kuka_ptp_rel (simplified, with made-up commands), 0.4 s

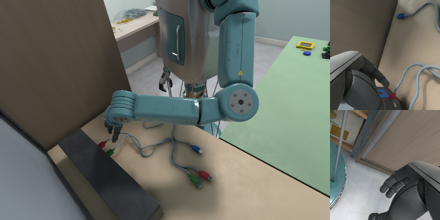R joints -43 14 -5 89 0 -20 15, 52 -281 571, -29 0 -96, 96 0 -29, 43, tips 15 18 124, 21 76 125, 4 76 125. L joints 32 42 -32 98 70 -62 -69, 507 214 874, 40 3 -92, -7 100 1, 17, tips 16 -24 124, 15 -69 125, 6 -43 70. Torso joints 336. Base. Camera 452 642 1339, -25 -66 -70, -89 44 -10

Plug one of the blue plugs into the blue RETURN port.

R: GRIP(42.7)
L: PTP_REL {A1 2.44, A2 -2.61, A3 -4.30, A4 3.67, A5 3.98, A6 -5.38, A7 -7.60}
L: GRIP(16.4)
L: SET_middle({middle_x 0.0, middle_y -0.1, middle_z 0.8})
